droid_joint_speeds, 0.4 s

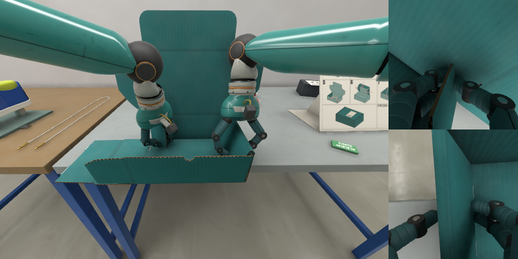R joints 71 28 -59 62 78 -97 -46, 489 -111 811, -27 -1 -96, -1 100 0, 42, tips 0 -26 136, 12 30 139, -12 35 146. L joints 81 37 -85 82 65 -66 19, 548 101 799, 27 3 -96, -62 77 -15, 0, tips 0 7 143, 12 -8 144, -12 -6 145. Torso joints 482. Base. Head 0 32. Camera 196 0 1059, 85 0 -52, 0 -100 0

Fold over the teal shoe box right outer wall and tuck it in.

[0.00, 0.01, 0.00, 0.01, 0.00, -0.01, 0.00, 0.73, 0.000, 0.007, -0.003, 0.000, -0.006, -0.002, 0.000, -0.007, -0.002, 0.00, 0.00, 0.00, 0.00, 0.00, 0.00, 0.00, 1.00, 0.000, 0.000, 0.000, 0.000, 0.000, 0.000, 0.000, 0.000, 0.000, 0.000, 0.000, 0.000, 0.000, 0.00, 0.00]
